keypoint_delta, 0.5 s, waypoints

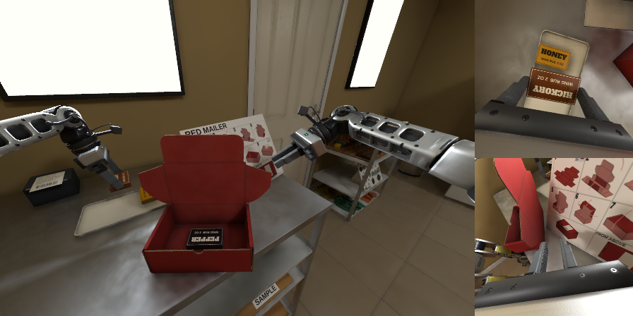R 120 212 426, -82 58 -4, -4 1 100, 25. L -394 283 443, 25 95 18, 58 0 -81, 94. Base. Camera 1258, 0 43 90, 100 0 0

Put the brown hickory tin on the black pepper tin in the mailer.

R500500500 L600446322501501565448500478 B500500500
